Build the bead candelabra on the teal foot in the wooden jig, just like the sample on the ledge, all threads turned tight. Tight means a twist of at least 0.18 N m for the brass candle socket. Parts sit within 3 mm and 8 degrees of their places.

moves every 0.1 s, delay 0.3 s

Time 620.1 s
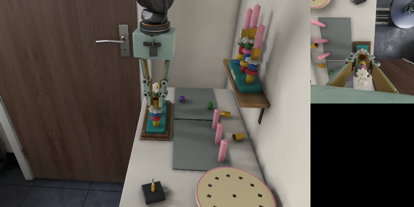C533 R499612432500600500407500536025e436437391

R500500500500541500500
R500500500500541500500
R500500500500541500500
R500500500500540500500
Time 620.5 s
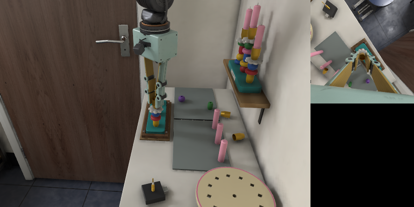C533 R499612432500600500444500583025e435437391

R500500500500540500500
R500500500500541500500
R500500500500541500500
R500500500500541500500
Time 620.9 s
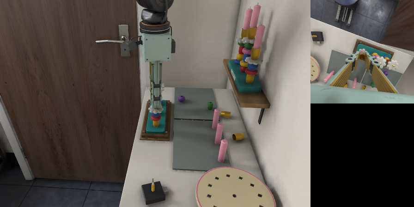C533 R499612432500600500502500600025e435437391

R500500500500541500500
R500500500500541500500
R500500500500540500500
R500500500501540500500
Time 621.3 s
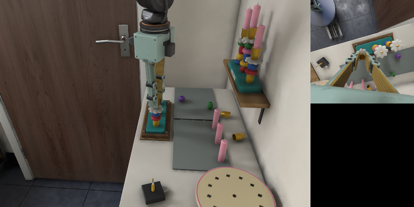C533 R499612432500600500560500580025e436437391

R500500500501541500500
R500500500500541500500
R500500501500541500500
R500500501500541500500
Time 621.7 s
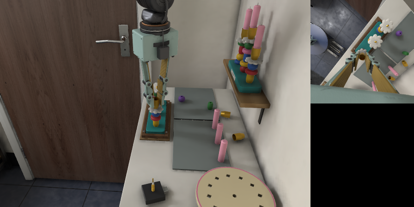C533 R499613432500600500595500531025e436437391

R500500500500541500500
R500500500500541500500
R500500500500540500500
R500500501500533500511
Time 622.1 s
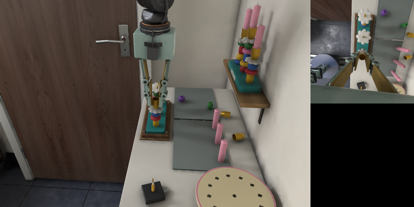C533 R499613432500600500596500471025e436437391

R500500500500518500500
R500500500500506500500
hold
hold
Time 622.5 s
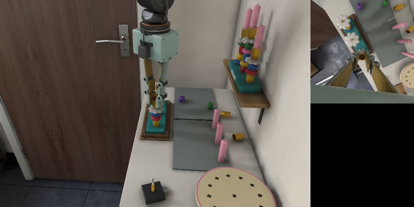C533 R499613432500600500572500431026e436437391

hold
hold
R500500500500483500500
R500500500500466500500
R500500500500459500500
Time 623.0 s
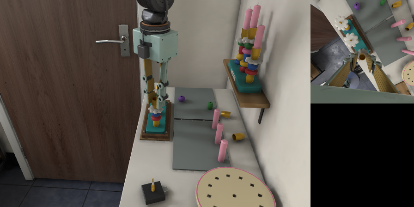C533 R499613432500600500574500432036e436437391

R500500500500459500500
R500500500500459500500
R500500500500459500500
R500500500500459500500
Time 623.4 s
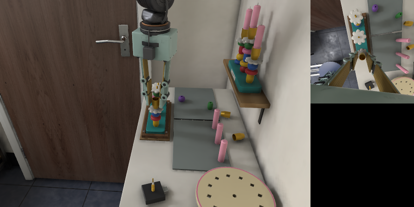C533 R499613432500600500598500479036e436437391

R500500500500460500500
R500500500500460500500
R500500500500459500500
R500500500500459500500
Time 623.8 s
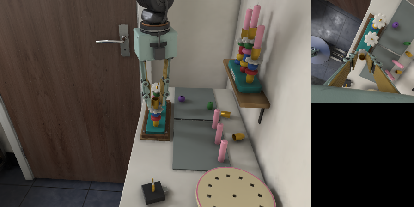C533 R499613432500600500592500539036e436437391

R500500500500459500500
R500500500500460500500
R500500500500460500500
R500500500500459500500
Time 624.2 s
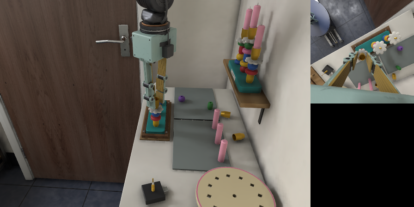C533 R499613432500600500546500589036e436437391

R500500500500459500500
R500500500500460500500
R500500500500460500500
R500500500500459500500
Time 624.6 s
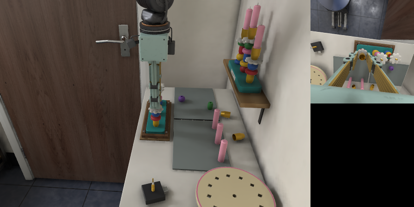C533 R499613432500600500494500600036e436437391

R500500500500459500500
R500500500500459500500
R500500500500459500500
R500500500500459500500
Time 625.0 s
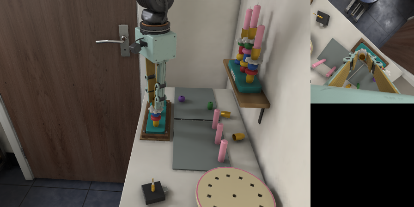C533 R499613432500600500437500578036e436437391

R500500500500460500500
R500500500500460500500
R500500500500459499500
R500500500500459499500
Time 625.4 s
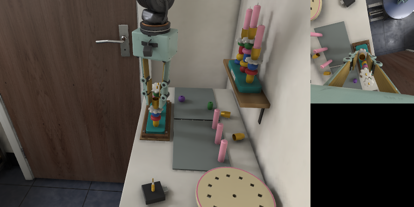C533 R499613432500600500402500520036e436437391

R500500500500459500500
R500500500500460500500
R500500500500460500500
R500499500500459500500
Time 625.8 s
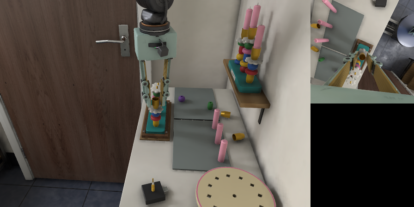C533 R499613432500600500408500460036e436437391

R500500500500459500500
R500500500500459500500
R500500500500459500500
R500500500500460500500
